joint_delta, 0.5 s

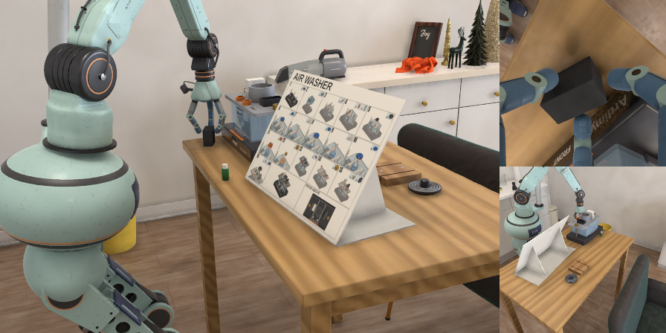R joints -41 31 111 -11 32 44, 326 310 51, 0 0 -100, 99 11 0, 50, tips 0 -33 146, 29 17 146, -29 16 146. Torso joints 259. Base. Camera -34 -1283 496, 28 90 -34, 95 -31 -4

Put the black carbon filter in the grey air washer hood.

R500500500500500500483t500510500i495497500m508496500 B500500500
